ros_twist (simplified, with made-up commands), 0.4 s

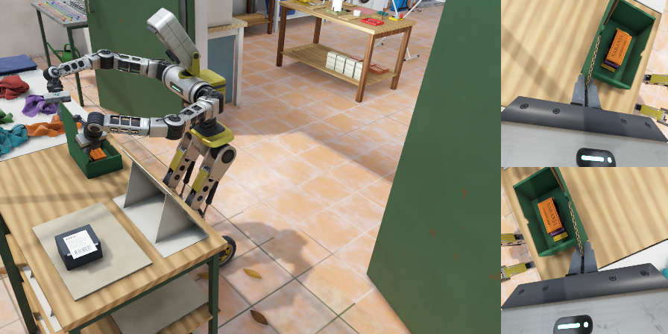R 592 -215 170, 11 53 -84, 98 -22 -1, 2. L 601 117 170, 8 -54 -84, -99 -16 1, 2. Base. Camera 1054 1688 1114, -54 -64 -55, -78 62 6

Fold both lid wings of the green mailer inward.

right_twist: {linear: {x: -0.038, y: 0.014, z: 0.000}, angular: {x: -0.01, y: -0.04, z: -0.68}}
right_gripper: {position: 0.000}
left_twist: {linear: {x: -0.039, y: -0.012, z: -0.002}, angular: {x: 0.01, y: -0.03, z: 0.67}}
left_gripper: {position: 0.000}
cmd_vel: {linear: {x: 0.000, y: 0.000}, angular: {z: 0.000}}
